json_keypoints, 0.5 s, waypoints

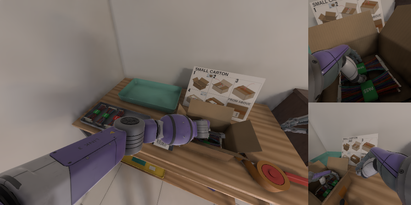R 476 -487 215, 14 74 -66, 99 -7 14, 0, tips 15 42 124, 22 51 126, 4 50 125, -12 51 122. L 517 -242 33, -3 -36 -93, -98 20 -5, 49, tips 15 -14 124, 23 -78 125, 6 -79 126, -10 -41 65. Base. Head 9 43. Camera 154 13 577, 73 11 -68, 15 -99 0
{"right": {"points": [459.1, -575.5, 294.6, 466.6, -486.5, 213.8, 486.3, -487.9, 216.6], "thumb": [14.6, 41.6, 123.6], "index": [21.7, 51.2, 125.7], "middle": [3.8, 49.7, 124.7], "ring": [-12.3, 51.1, 121.8]}, "left": {"points": [520.0, -198.7, 144.7, 483.2, -235.0, 31.0, 550.8, -249.1, 34.6], "thumb": [14.9, -14.4, 124.1], "index": [23.1, -78.2, 125.4], "middle": [5.8, -78.9, 125.5], "ring": [-9.9, -40.5, 64.7]}, "base": [0.0, 0.0, 0.000], "head": [0.154, 0.742]}

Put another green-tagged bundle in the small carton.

{"right": {"points": [458.9, -575.4, 294.7, 466.6, -486.4, 213.9, 486.3, -487.8, 216.7], "thumb": [14.6, 43.5, 123.0], "index": [21.1, 48.2, 124.8], "middle": [4.0, 48.9, 124.0], "ring": [-12.3, 51.3, 121.8]}, "left": {"points": [501.7, -163.1, 262.8, 466.4, -201.6, 149.3, 534.4, -212.2, 152.8], "thumb": [14.7, -14.9, 124.1], "index": [24.1, -78.0, 125.4], "middle": [5.8, -79.5, 125.5], "ring": [-10.0, -40.6, 64.9]}, "base": [-0.1, -0.1, 0.000]}
